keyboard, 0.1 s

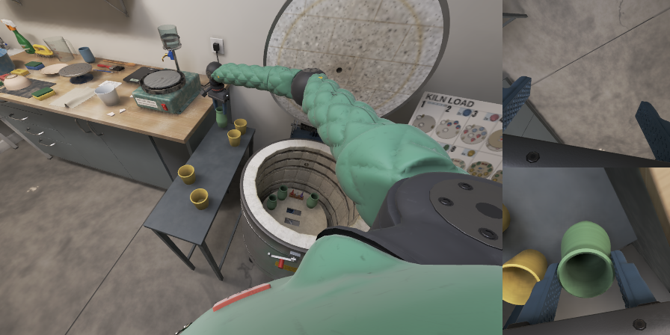R -165 629 930, 0 100 0, -82 0 57, 51. L -861 215 35, 0 100 0, -87 0 -50, 110. Base. Head -30 50. Camera 1267, 1 77 64, 100 -1 0

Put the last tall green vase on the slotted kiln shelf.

R> d7 r21 s6 x6
